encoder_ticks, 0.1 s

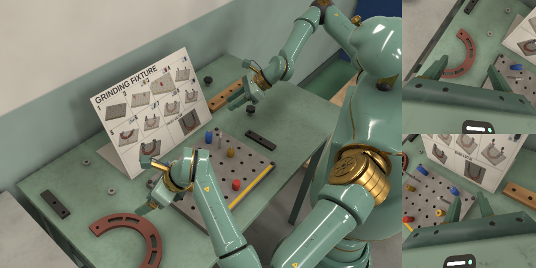R joints 116 42 -117 131 57 -61 -82, 499 -94 155, 64 35 -69, 48 -88 0, 37. L joints 46 64 -21 116 90 -108 -111, 530 399 186, 57 7 -82, 7 -100 -4, 89. Torso joints 305. Base. Camera 192 858 960, 29 -66 -70, -90 -43 3
3369,2531,714,3534,2697,1349,1121,37,2576,2781,1806,3371,3074,824,786,89,305,0,0,2048

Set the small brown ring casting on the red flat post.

3369,2531,714,3534,2696,1350,1120,37,2648,2730,1746,3275,3143,749,723,65,305,0,0,2048
